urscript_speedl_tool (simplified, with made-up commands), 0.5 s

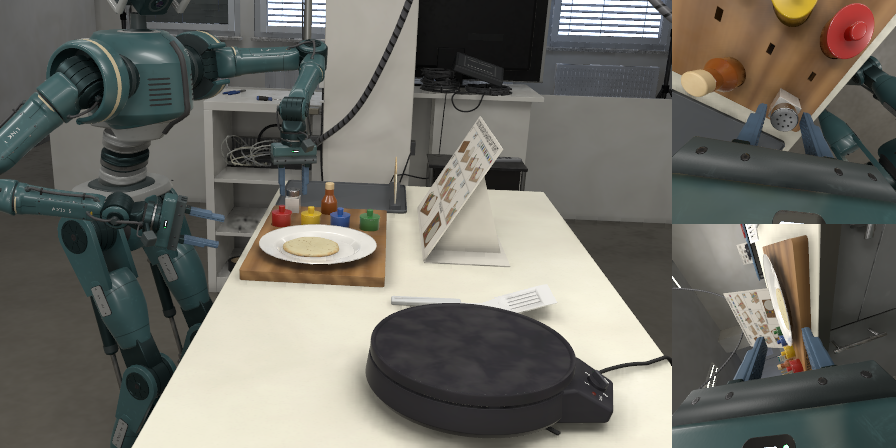R -246 511 1529, 96 24 13, -23 97 -3, 50. L -97 504 1856, 0 100 -1, -97 0 -24, 47. Base. Camera 1432, 1 30 95, 100 -3 0

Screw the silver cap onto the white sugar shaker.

right: speedl(in_tool([0.000, 0.000, 0.000, 0.00, 0.00, 0.00]), a=5)
right: rq_move(139)
left: speedl(in_tool([-0.001, 0.000, -0.001, 0.01, -0.01, -1.33]), a=5)
left: rq_move(146)
set_base([0.000, 0.000, 0.000])
